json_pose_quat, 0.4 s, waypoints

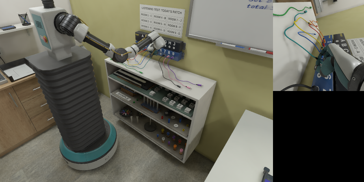R 616 -328 961, 60 10 -79, -3 99 10, 0, tips 19 36 106, 19 56 108, 7 45 62, -10 43 55, -22 42 50. Base. Camera -460 -1155 1549, 58 57 -58, 68 -73 -3
{"arm": {"position": [0.616, -0.328, 0.961], "rotation": [0.316, 0.003, 0.947, 0.054], "gripper": 0.000, "thumb": [0.019, 0.036, 0.106], "index": [0.019, 0.056, 0.108], "middle": [0.007, 0.045, 0.062], "ring": [-0.010, 0.043, 0.055], "little": [-0.022, 0.042, 0.050]}, "base": [0.000, 0.000, 0.000]}

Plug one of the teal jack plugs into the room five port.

{"arm": {"position": [0.604, -0.329, 0.961], "rotation": [0.303, 0.010, 0.952, 0.053], "thumb": [0.020, 0.044, 0.102], "index": [0.021, 0.047, 0.102], "little": [-0.021, 0.042, 0.051]}}
